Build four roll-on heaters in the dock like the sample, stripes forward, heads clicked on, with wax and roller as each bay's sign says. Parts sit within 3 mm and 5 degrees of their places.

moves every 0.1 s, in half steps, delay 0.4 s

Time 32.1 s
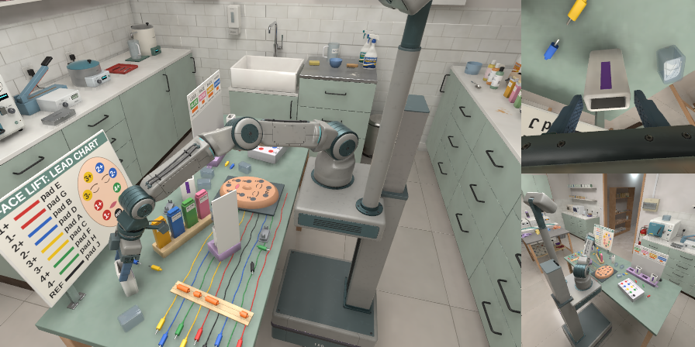C535 R397686392464591480548500412070e484611459

R502500502500500500460
R502500502500500500460
R500500502500500500460
R500500500500500500490
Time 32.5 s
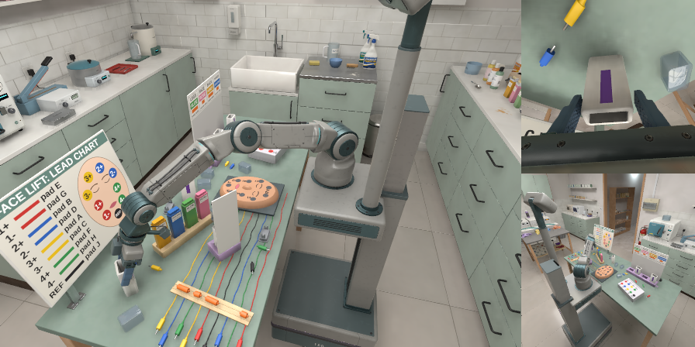C535 R397690392464591480548500412070e483613459

R500500500500500500490
R500500500500500500490
hold
hold
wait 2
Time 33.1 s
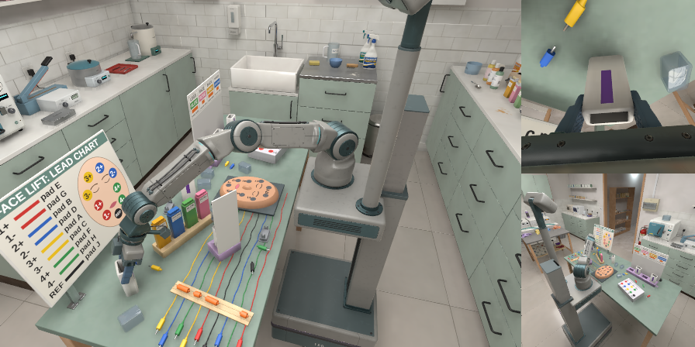C535 R397690392464591480548500412057e483613459

R500480502
R498460510500502500500e500480514
R493442536500508500500
R490438568500514500500
R489436602500522500500
R493438622500526500500
R498446634500528500500
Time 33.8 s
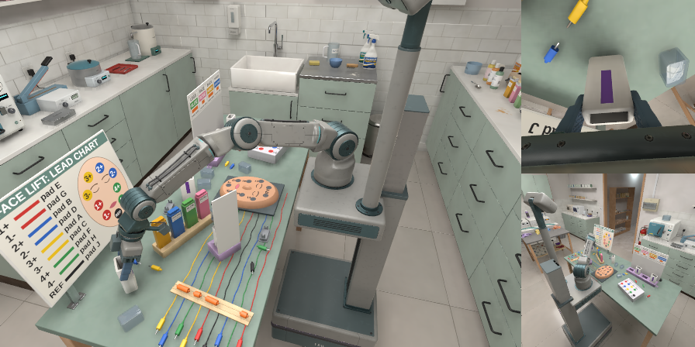C535 R397686393464591481548500412057e483611460

R502452638500526498500
R504458640500526498500
R508460640500526500500
R514464640500526500500e534440567
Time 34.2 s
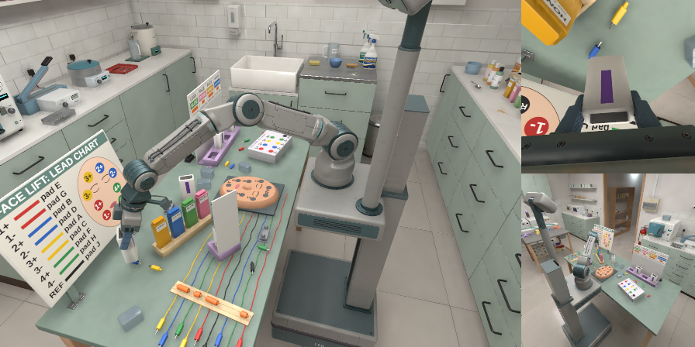C535 R395673414461591486534500406057e485597471

R518466638500526500500e536446567
R520470640500524498500
R524472639500524498500
R528474639500522500500
